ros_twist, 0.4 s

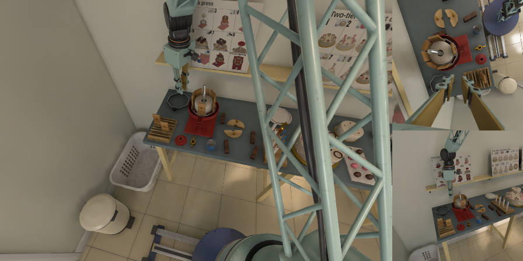R 715 455 274, 5 4 -100, -92 38 -3, 25. Base. Camera 52 227 844, 58 13 -81, 22 -97 0

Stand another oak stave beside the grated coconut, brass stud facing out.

twist: {linear: {x: -0.112, y: 0.201, z: -0.137}, angular: {x: -0.09, y: 0.06, z: 0.57}}
gripper: {position: 0.025}
cmd_vel: {linear: {x: 0.000, y: 0.000}, angular: {z: 0.000}}
